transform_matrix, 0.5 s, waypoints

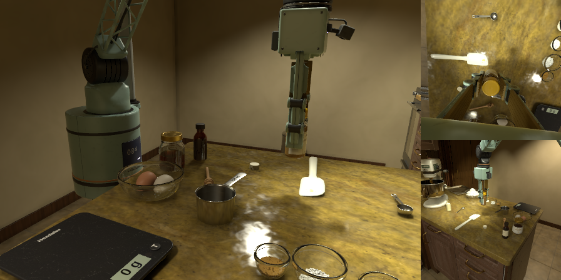R 820 -352 150, 1 1 -100, 0 -100 -1, 41. Camera 890 -1008 321, -36 89 -28, 93 38 1
matrix: 1.000 0.002 0.009 0.820 0.002 -1.000 0.006 -0.352 0.009 -0.006 -1.000 0.150; gripper: 0.041

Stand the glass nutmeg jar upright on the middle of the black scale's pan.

matrix: 1.000 0.002 -0.002 0.697 0.002 -1.000 -0.001 -0.503 -0.002 0.001 -1.000 0.150; gripper: 0.028
